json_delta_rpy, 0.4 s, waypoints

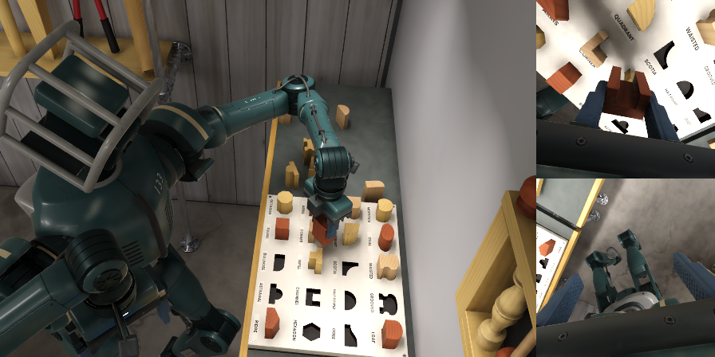R 290 -218 368, 0 0 -100, -35 -94 0, 110. L 388 283 146, 0 0 -100, 91 -42 0, 43. Base. Camera 649 -426 1124, -34 58 -74, 86 51 1

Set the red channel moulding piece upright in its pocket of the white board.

{"right": {"position": {"x": 0.2, "y": -0.1, "z": -0.4}}, "left": {"position": {"x": 29.3, "y": -83.7, "z": -7.3}, "rotation": {"roll": -0.2, "pitch": -0.2, "yaw": -22.5}, "grip": 0.27}, "base": {"forward": -0.1, "left": 0.2, "turn_left": 0.0}}
